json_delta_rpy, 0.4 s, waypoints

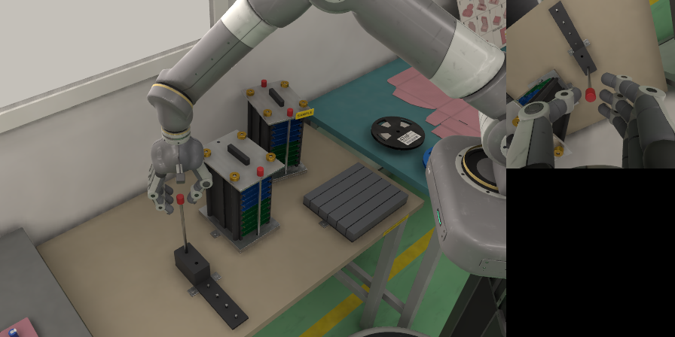R 682 -79 1025, 4 1 -100, 96 26 4, 30, tips 0 -28 176, 30 26 178, 0 26 178, -30 26 178. Base. Camera 419 706 1826, 9 -75 -66, -99 -13 1

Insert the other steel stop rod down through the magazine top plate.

{"arm": {"position": {"x": 0.0, "y": -0.1, "z": 0.0}, "grip": 0.12, "thumb": {"thumb_x": 0.0, "thumb_y": 4.6, "thumb_z": -1.0}, "index": {"index_x": 0.0, "index_y": -2.6, "index_z": 0.0}, "middle": {"middle_x": 0.0, "middle_y": -2.6, "middle_z": 0.0}, "ring": {"ring_x": 0.0, "ring_y": -1.6, "ring_z": 0.0}}, "base": {"forward": -0.1, "left": 0.0, "turn_left": 0.0}}
